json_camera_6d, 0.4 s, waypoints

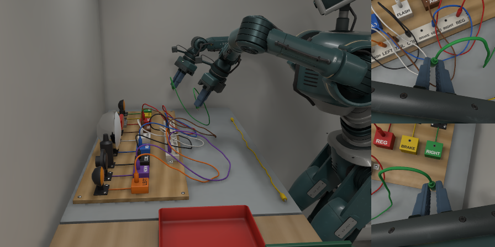R -50 -178 1705, -52 84 16, -44 -43 79, 12. L 49 -75 1379, -49 77 41, 50 -14 86, 11. Base. Camera 494, 0 -95 -30
{"right": {"position": [-0.050, -0.178, 1.705], "rotation": [-0.730, -0.344, -0.590, -0.439, -0.426, 0.791], "gripper": 0.012}, "left": {"position": [0.049, -0.075, 1.379], "rotation": [-0.717, -0.623, 0.314, 0.497, -0.140, 0.856], "gripper": 0.011}, "base": [0.000, 0.000, 0.000]}

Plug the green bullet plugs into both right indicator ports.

{"right": {"position": [-0.105, -0.164, 1.699], "rotation": [-0.688, -0.608, -0.396, -0.254, -0.309, 0.916], "gripper": 0.000}, "left": {"position": [0.004, -0.079, 1.431], "rotation": [-0.674, -0.738, 0.034, 0.355, -0.283, 0.891], "gripper": 0.000}, "base": [0.000, 0.000, 0.000]}
